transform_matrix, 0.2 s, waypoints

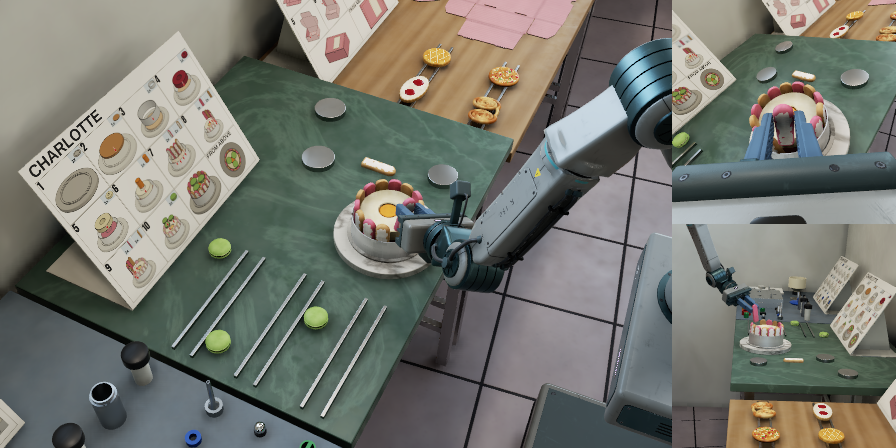R 552 51 140, 63 -66 -40, -77 -61 -21, 22. Base. Camera 312 899 1065, 27 -62 -74, -92 -40 -1
matrix: 0.105 -0.768 0.631 0.552 -0.441 -0.605 -0.663 0.051 0.891 -0.209 -0.402 0.140; gripper: 0.022
base: 0.000 0.000 0.000

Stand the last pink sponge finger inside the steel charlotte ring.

matrix: 0.100 -0.770 0.630 0.557 -0.450 -0.600 -0.661 0.053 0.887 -0.218 -0.407 0.115
